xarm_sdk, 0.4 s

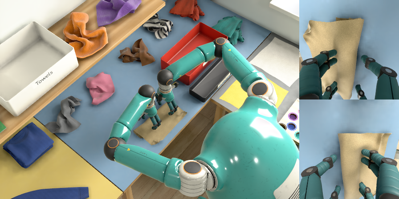R 481 -89 23, -1 0 -100, -100 4 1, 60, tips 0 -39 146, 12 38 146, -12 38 147. L 489 26 25, -1 0 -100, 100 -5 -1, 59, tips 0 39 146, 12 -38 147, -12 -38 147. Base. Camera -197 725 1614, 40 -41 -82, -76 -65 -4
right.set_servo_cartesian([480.9, -88.6, 22.7, 179.4, 0.1, -92.4])
right.set_gripper_position(402)
right.move_thumb(0.0, -39.0, 145.7)
right.move_index(11.5, 37.8, 146.4)
right.move_middle(-11.5, 37.8, 146.8)
left.set_servo_cartesian([489.4, 25.5, 24.7, -179.7, 0.3, 87.4])
left.set_gripper_position(400)
left.move_thumb(0.0, 38.6, 145.6)
left.move_index(11.5, -37.8, 146.7)
left.move_middle(-11.5, -37.8, 146.7)
base.move(0.0, 0.0, 0.0)

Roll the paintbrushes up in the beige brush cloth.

right.set_servo_cartesian([481.0, -88.5, 18.5, 179.5, 0.1, -92.4])
right.set_gripper_position(400)
right.move_thumb(0.0, -38.1, 145.7)
right.move_index(11.5, 38.2, 146.5)
right.move_middle(-11.5, 36.9, 146.8)
left.set_servo_cartesian([489.4, 25.4, 20.8, -179.7, 0.3, 87.4])
left.move_thumb(0.0, 37.8, 145.6)
left.move_index(11.5, -37.0, 146.7)
left.move_middle(-11.5, -37.6, 146.6)
base.move(-0.2, -0.1, 0.0)
